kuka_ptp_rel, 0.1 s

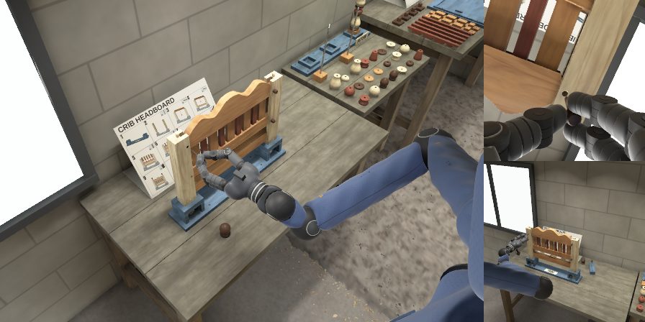R joints 57 45 -97 127 62 -47 -78, 791 -80 1056, 97 25 -2, -25 92 -32, 0, tips 0 -8 177, 15 12 178, -15 10 178. Torso joints 729. Base. Camera 105 282 1889, 55 -39 -74, -57 -82 1

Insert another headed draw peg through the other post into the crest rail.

PTP_REL {A1 0.19, A2 0.20, A3 -0.18, A4 -0.06, A5 -0.42, A6 0.33, A7 -1.09}
